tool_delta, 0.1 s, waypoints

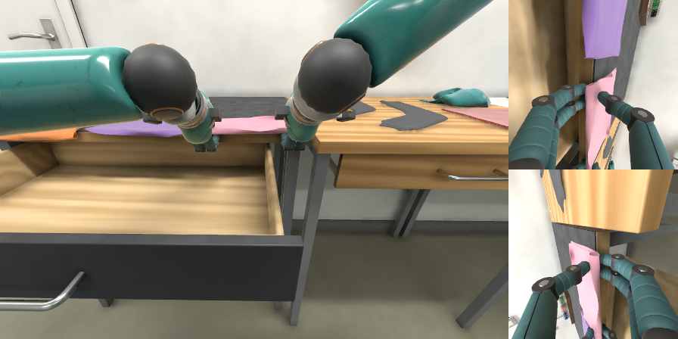R 79 136 436, -2 51 86, 1 86 -51, 9, tips 0 -12 144, 12 14 146, -12 14 146. L -98 139 437, 0 50 87, 0 -87 50, 13, tips 0 15 146, 12 -16 147, -12 -15 147. Base. Head 0 29. Camera 944, 0 48 88, 100 0 0

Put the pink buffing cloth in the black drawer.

R500500500499499501496t500503499i500498500m500497499 L500500499501499501487t500493498i500506499m500506499 B500500500 E500500
